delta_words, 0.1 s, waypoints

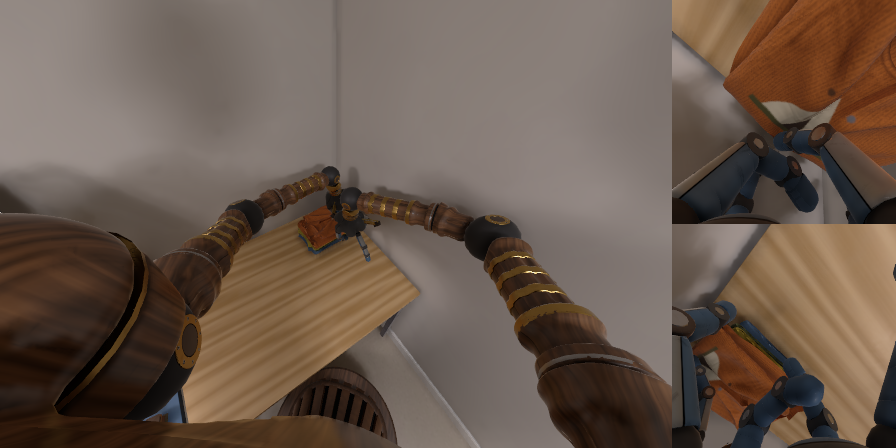R 56 817 607, 1 99 17, -83 10 -55, 77, tips 0 -84 179, 140 0 161, 0 12 179, 26 0 113. L 38 863 793, 22 96 16, -80 27 -54, 18, tips 0 -4 169, -26 0 114, 0 -41 188, -139 0 161. Base. Head 18 50. Camera 954, 0 77 64, 100 0 0

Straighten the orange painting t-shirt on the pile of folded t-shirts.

R right 0 tipaway 0 open 1t500501500i500500500m500500500r500500501 L left 5 up 25 tipaway 0 open 7t500500500i500500501m500492499r499501499 B500500500 E500503
